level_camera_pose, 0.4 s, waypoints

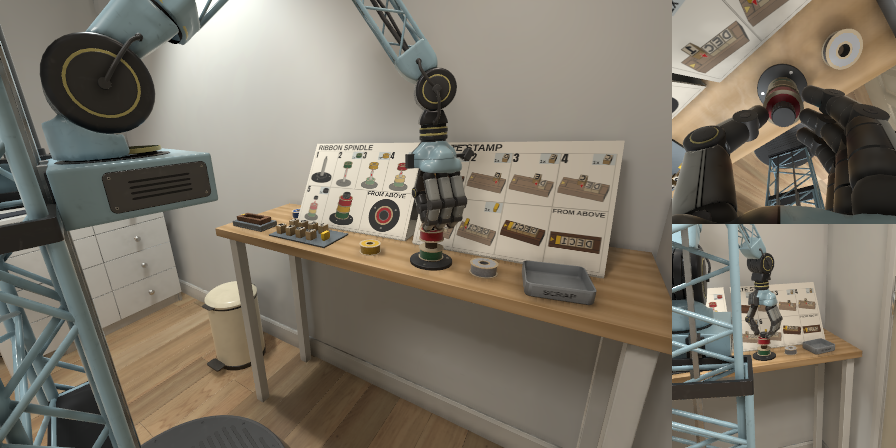R 213 233 731, 1 100 -2, 25 -2 -97, 38, tips 0 -32 176, 30 30 179, 0 30 178, -30 29 178. Base. Camera 347, -2 31 95, 100 6 0
R553558433501600498525498403038t500500500i500500500m500500500r500500500 B500500500

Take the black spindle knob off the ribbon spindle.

R553558433498600498445498416038
